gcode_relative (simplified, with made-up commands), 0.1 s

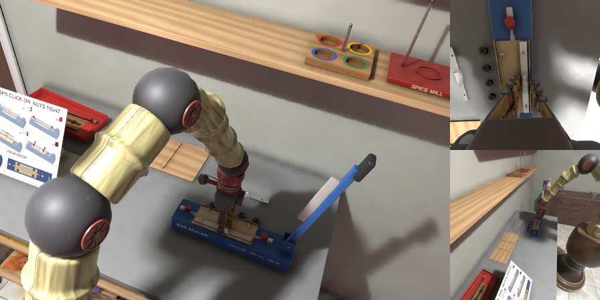R 570 -87 98, 0 0 -100, -100 -8 0, 22. Base. Camera -122 -318 1081, 69 26 -68, 43 -90 9

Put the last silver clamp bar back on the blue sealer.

G91 G1 X4.0 Y1.1 Z5.7 A0.0 B0.0 C0.0 S25.2
